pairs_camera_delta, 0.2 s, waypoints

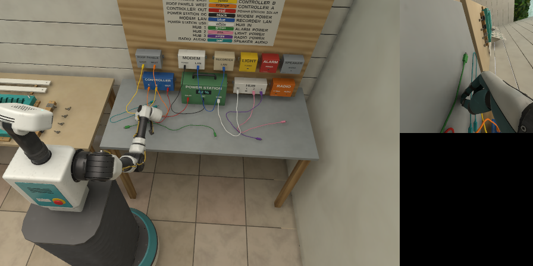R -354 -88 1729, 2 4 100, -100 -6 3, 0, tips 15 39 124, 18 50 125, 6 43 68, -10 41 61, -22 40 55. Base. Camera 2168, 1 -60 -80

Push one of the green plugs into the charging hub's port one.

position x=-1 y=+25 z=-18 grip=+1 thumb thumb_x=+1 thumb_y=+3 thumb_z=+0 index index_x=+0 index_y=-2 index_z=+0 middle middle_x=+0 middle_y=+0 middle_z=+0 ring ring_x=+0 ring_y=+0 ring_z=+2 little little_x=+0 little_y=+0 little_z=+1 | base forward=+0 left=+0 turn_left=+0.0
